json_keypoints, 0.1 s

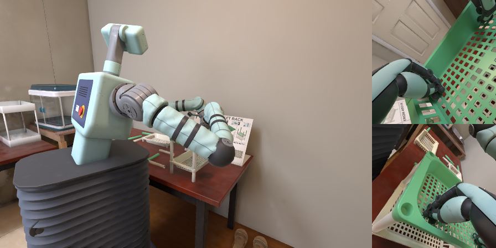R 441 -158 794, 1 0 -100, 0 100 0, 0, tips 13 45 102, 19 38 103, 4 35 101. L 589 -106 793, 1 -1 -100, -6 100 -1, 0, tips 13 -49 101, 20 -37 101, 4 -36 100. Base. Camera -164 -785 1109, 63 74 -24, 76 -64 2
{"right": {"points": [439.5, -158.2, 914.4, 440.5, -168.2, 794.4, 440.6, -148.2, 794.4], "thumb": [12.6, 45.3, 102.1], "index": [19.4, 38.0, 103.4], "middle": [4.1, 35.4, 100.6]}, "left": {"points": [588.5, -105.1, 912.8, 588.9, -96.5, 792.7, 590.1, -116.5, 793.0], "thumb": [12.6, -48.8, 100.7], "index": [19.8, -37.4, 101.4], "middle": [4.2, -36.0, 100.4]}, "base": [0.0, 0.0, 0.000]}

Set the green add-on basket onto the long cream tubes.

{"right": {"points": [443.3, -159.4, 896.7, 443.7, -170.0, 776.7, 443.8, -150.0, 776.6], "thumb": [12.6, 39.3, 103.1], "index": [21.5, 43.9, 106.4], "middle": [4.0, 41.2, 103.8]}, "left": {"points": [591.8, -106.8, 897.1, 591.5, -96.9, 777.1, 592.7, -116.9, 777.1], "thumb": [15.6, -61.8, 90.7], "index": [16.8, -29.4, 98.4], "middle": [3.2, -30.0, 97.4]}, "base": [0.1, -0.1, 0.000]}
